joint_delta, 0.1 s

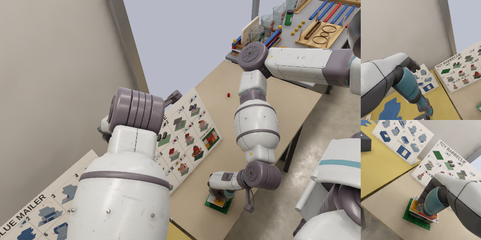R joints 88 10 -116 130 22 -98 117, 378 142 102, 7 1 -100, 98 18 7, 0, tips 21 46 153, 25 71 155, 9 54 92. L joints 105 80 -66 134 78 -86 53, 520 328 506, 0 0 -100, -100 0 0, 119, tips 22 14 152, 30 -130 154, 6 -130 154. Torso joints 534. Base. Camera 110 518 1052, 50 -46 -74, -76 -64 -12

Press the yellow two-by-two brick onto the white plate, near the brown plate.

R495500496494493504500500t500500500i500500500m500500501 L500499500499500500500500 B500500500
